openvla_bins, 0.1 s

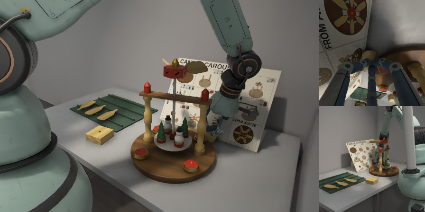R 181 81 684, -17 79 59, -81 23 -54, 8, tips 0 -12 147, 10 6 147, -10 6 147. Base. Camera 399, 1 -92 -40

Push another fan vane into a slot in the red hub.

132 130 133 128 128 128 13 128 128 128 128 128 128 128 128 128 128 128 128
